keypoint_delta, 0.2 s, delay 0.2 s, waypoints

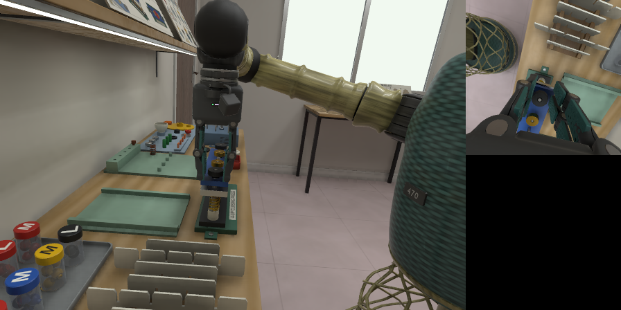R -20 177 482, 1 100 1, -100 1 1, 33. Base. Camera 315, 2 30 95, 100 -7 0

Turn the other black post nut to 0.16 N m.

R503501519502500512496499483 B500500501
